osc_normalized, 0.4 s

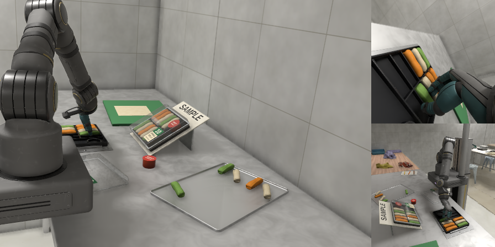R 281 496 30, 26 10 -96, 0 99 10, 24, tips 11 16 105, 17 52 105, 4 53 106. Base. Camera 13 -848 510, 41 86 -30, 91 -41 9

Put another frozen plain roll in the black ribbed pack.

[0.081, -0.102, 0.391, 0.003, 0.012, -0.154, 0.39, 0.000, 0.000, 0.000, 0.000, 0.006, 0.006, 0.000, 0.000, 0.000, 0.000, 0.000, 0.000]
